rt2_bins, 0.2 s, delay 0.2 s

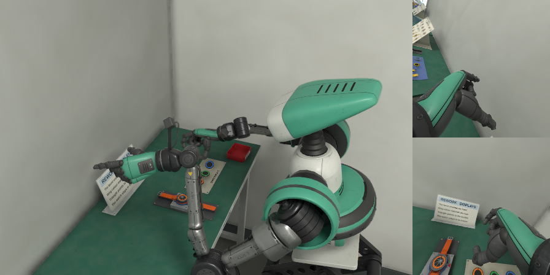R 517 -127 175, 42 33 -84, 90 -24 36, 37, tips 15 11 113, 15 83 114, 6 44 75, -10 40 66, -22 39 60. L 591 248 384, 90 -32 -29, -34 -94 -3, 72, tips 15 12 123, 15 -106 124, 6 -44 75, -10 -40 66, -22 -40 60. Base. Camera 37 1015 1048, 29 -79 -54, -94 -35 1

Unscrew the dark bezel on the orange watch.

0 127 139 114 110 134 136 155 128 128 128 128 128 128 128 128 128 128 128 128 128 128 128 128 128 128 128 128 128 65 128 128 128 128 128 128 128 128 128 128 128 128 128 128 128 128 128 128
